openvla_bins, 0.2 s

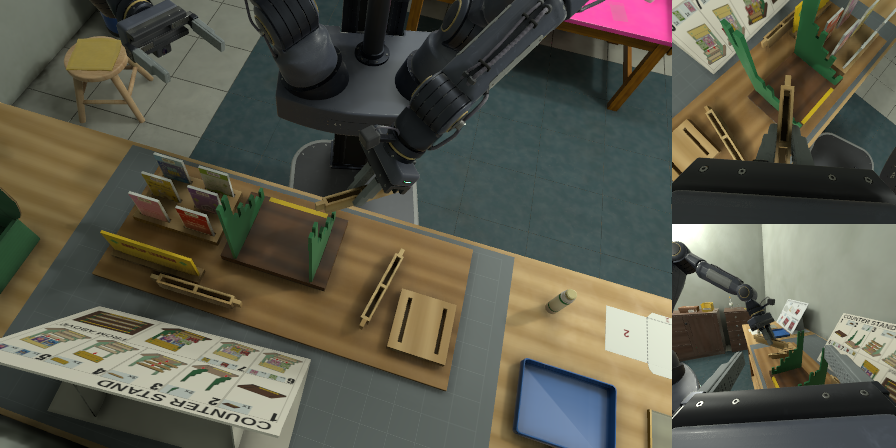R -247 -284 783, 76 62 -22, -64 61 -47, 110. L 39 -54 828, -52 56 65, -35 -83 44, 17. Base. Camera 874, 5 -48 -88

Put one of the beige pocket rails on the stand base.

128 128 128 128 128 128 255 109 118 136 128 143 153 0 128 128 128
